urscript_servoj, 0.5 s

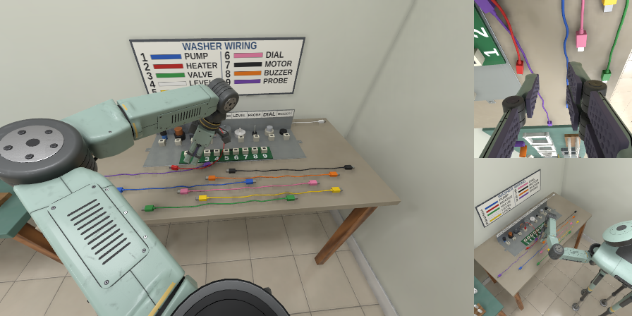R joints -54 113 89 105 88 104 49, 720 107 143, 5 47 -88, -99 12 0, 29. Torso joints 600. Base. Head -5 42. Camera 239 -7 553, 74 -6 -67, -9 -100 0
servoj([-0.9408, 1.9803, 1.5601, 1.8254, 1.5330, 1.8135, 0.8527])
rq_move(193)
set_torso([0.600])
set_base([0.000, 0.000, 0.0000])
set_head([-0.0866, 0.7320])

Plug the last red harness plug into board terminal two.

servoj([-0.9413, 1.9811, 1.5593, 1.8265, 1.5325, 1.8140, 0.8521])
set_base([0.012, 0.081, 0.0014])
set_head([-0.0887, 0.7321])
